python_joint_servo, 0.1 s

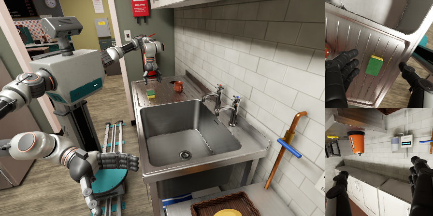R joints 63 71 -58 95 -152 28 145, 748 -483 504, 98 -3 -17, 3 100 0, 126, tips 0 -76 145, 23 74 147, 0 74 147, -23 74 147. L joints 123 70 -118 118 -79 88 -83, 419 342 450, 0 0 -100, -61 -79 0, 85, tips 0 53 145, 23 -51 147, 0 -51 147, -23 -51 147. Torso joints 715. Base. Camera 988 -668 886, -38 77 -51, 91 41 -6
right.servo_j([1.092, 1.236, -1.011, 1.657, -2.655, 0.490, 2.525])
right.gripper.move(0.126)
right.move_thumb(0.000, -0.076, 0.145)
right.move_index(0.023, 0.074, 0.147)
right.move_middle(0.000, 0.074, 0.147)
right.move_ring(-0.023, 0.074, 0.147)
left.servo_j([2.151, 1.215, -2.062, 2.051, -1.374, 1.529, -1.444])
left.gripper.move(0.085)
left.move_thumb(0.000, 0.053, 0.145)
left.move_index(0.023, -0.051, 0.147)
left.move_middle(0.000, -0.051, 0.147)
left.move_ring(-0.023, -0.051, 0.147)
torso.move(0.715)
base.move(0.000, 0.000, 0.000)

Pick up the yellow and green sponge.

right.servo_j([1.090, 1.235, -1.010, 1.656, -2.658, 0.490, 2.527])
right.move_thumb(0.000, -0.077, 0.144)
left.servo_j([2.124, 1.359, -2.083, 2.119, -1.456, 1.542, -1.612])
left.gripper.move(0.086)
